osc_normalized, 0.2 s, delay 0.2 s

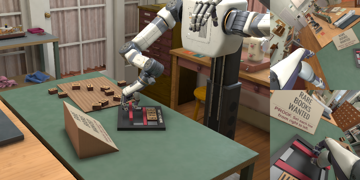R 525 -20 53, 0 0 -100, 83 -55 0, 10, tips 16 34 125, 23 60 125, 7 59 126, -10 43 56, -22 42 51. L 478 347 500, 0 0 -100, -100 0 0, 96, tips 15 12 123, 21 -106 124, 4 -106 125, -13 -107 122, -28 -104 102. Base. Camera 1408 1172 744, -56 -74 -37, -80 60 1

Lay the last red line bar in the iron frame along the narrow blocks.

[0.001, -0.001, -0.080, 0.000, 0.000, 0.000, 1.00, 0.000, 0.000, 0.000, 0.000, 0.000, 0.000, 0.000, 0.000, 0.000, 0.000, 0.000, 0.000, 0.000, 0.000, 0.000, 0.000, 0.000, 0.000, 0.000, 0.000, 0.000, -1.00, 0.000, 0.000, 0.000, 0.000, 0.000, 0.000, 0.000, 0.000, 0.000, 0.000, 0.000, 0.000, 0.000, 0.000, 0.000, 0.000, 0.000, 0.000]
